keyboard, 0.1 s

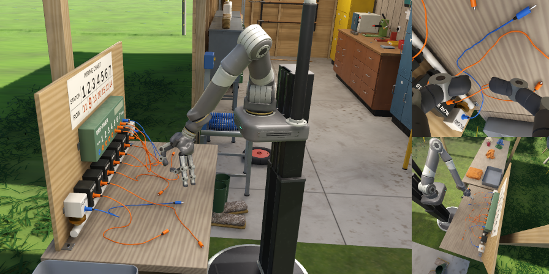R -145 810 1615, -47 88 -2, 72 37 -58, 22, tips 0 -24 158, 30 124 157, 0 21 161, -30 124 157. Base. Camera 1005, 1 38 93, 100 -3 0

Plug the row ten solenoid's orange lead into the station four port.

> d11 f9 s19 k1 q5 l2
